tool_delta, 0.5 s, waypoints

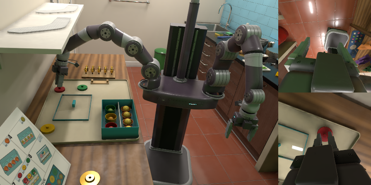R -433 632 1136, -19 97 -13, -62 -1 79, 24. L 525 654 780, 0 100 0, -99 0 13, 94. Base. Camera 681, 4 50 87, 100 -8 0

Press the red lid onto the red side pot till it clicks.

R499499518500500500491 L500500501500500500500 B500500500
